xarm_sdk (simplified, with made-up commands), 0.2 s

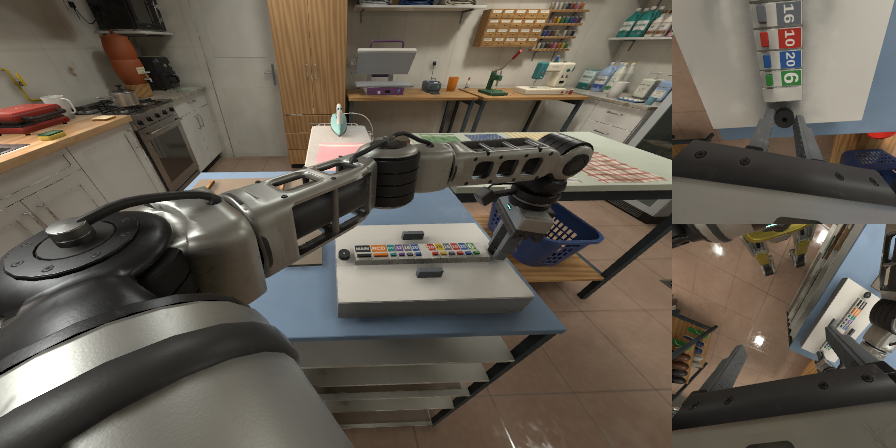R 279 -42 443, 0 0 -100, 0 100 0, 110. L 594 86 78, 0 0 -100, 84 55 0, 28. Base. Head 48 39. Camera 97 64 429, 52 58 -63, 74 -67 0
right.set_servo_cartesian([279.2, -41.7, 442.7, 179.9, 0.0, -180.0])
right.set_gripper_position(850)
left.set_servo_cartesian([594.4, 85.7, 77.8, 179.9, 0.0, 123.1])
left.set_gripper_position(219)
base.move(0.0, 0.0, 0.0)
head.move(48.1, 39.0)

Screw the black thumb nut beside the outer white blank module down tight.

right.set_servo_cartesian([278.8, -41.8, 442.9, 179.9, 0.0, -180.0])
left.set_servo_cartesian([595.1, 86.4, 78.8, 179.9, 0.0, 152.1])
left.set_gripper_position(304)
base.move(-0.1, 0.0, 0.0)
head.move(48.1, 38.9)
